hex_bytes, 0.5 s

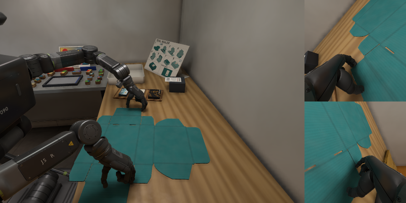R -116 517 336, -10 95 -30, 95 18 25, 47, tips 15 5 123, 15 89 123, 6 44 75, -10 41 66, -21 39 59. L -102 517 807, -19 98 1, -98 -19 10, 70, tips 15 -4 125, 24 -89 125, 6 -90 125, -10 -40 66, -22 -39 59. Base. Camera 539, 0 51 86, 100 1 0

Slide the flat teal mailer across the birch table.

80B7FA7FB7F57F87ED8208008008008008008008008008008008008008008008007EB81780580080080045C8008008008007EE80F800800800800800800800800800800800800
